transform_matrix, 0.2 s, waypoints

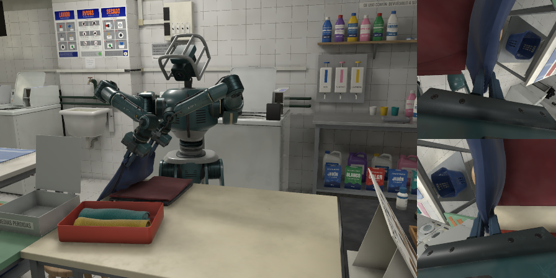R 463 -242 980, -18 -52 -84, 27 79 -55, 10. L 285 -177 979, -17 -53 -83, -25 -79 55, 11. Base. Camera 1923 98 1397, -98 0 -22, 0 100 -2
right matrix: -0.946 0.265 -0.184 0.463 0.323 0.793 -0.516 -0.242 0.009 -0.548 -0.837 0.980; gripper: 0.010
left matrix: 0.953 -0.250 -0.169 0.285 -0.302 -0.794 -0.528 -0.177 -0.003 0.554 -0.832 0.979; gripper: 0.011
base: 0.000 0.000 0.000

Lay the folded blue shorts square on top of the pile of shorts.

right matrix: -0.947 0.268 -0.179 0.478 0.322 0.804 -0.500 -0.202 0.010 -0.531 -0.847 0.955; gripper: 0.007
left matrix: 0.953 -0.251 -0.167 0.296 -0.302 -0.799 -0.520 -0.137 -0.003 0.547 -0.837 0.954; gripper: 0.006
